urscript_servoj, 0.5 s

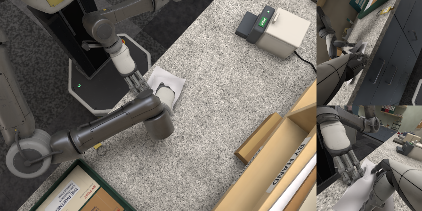R joints 44 39 -63 106 90 -68 -34, 446 -62 17, -29 -9 -95, -21 98 -3, 75, tips 9 -10 133, 17 115 133, 7 47 80, -11 43 72. L joints 24 14 -95 120 -14 -110 68, 300 -31 -3, 3 30 -95, -92 39 10, 39, tips 30 -105 101, 29 -155 104, 5 -165 110, -19 -156 105. Torso joints 850. Camera 623 -233 953, -15 17 -97, 75 66 -1
servoj([0.7616, 0.6788, -1.1066, 1.8446, 1.5665, -1.1888, -0.5960]) # right
rq_move(71) # right
set_thumb([0.009, -0.010, 0.133]) # right
set_index([0.017, 0.115, 0.133]) # right
set_middle([0.007, 0.047, 0.080]) # right
set_ring([-0.011, 0.043, 0.072]) # right
servoj([0.4206, 0.2440, -1.6529, 2.0948, -0.2358, -1.9151, 1.1878]) # left
rq_move(158) # left
set_thumb([0.030, -0.105, 0.101]) # left
set_index([0.029, -0.155, 0.104]) # left
set_middle([0.005, -0.165, 0.110]) # left
set_ring([-0.019, -0.156, 0.105]) # left
set_torso([0.850])

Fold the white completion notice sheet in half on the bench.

servoj([0.7469, 0.6888, -1.0991, 1.8667, 1.5350, -1.1572, -0.6127]) # right
rq_move(72) # right
set_thumb([0.009, -0.009, 0.133]) # right
set_index([0.017, 0.118, 0.131]) # right
servoj([0.4204, 0.2427, -1.6488, 2.0939, -0.2271, -1.9166, 1.1846]) # left
rq_move(161) # left
set_thumb([0.030, -0.104, 0.102]) # left
set_index([0.029, -0.154, 0.105]) # left
set_middle([0.006, -0.164, 0.113]) # left
set_ring([-0.019, -0.157, 0.105]) # left
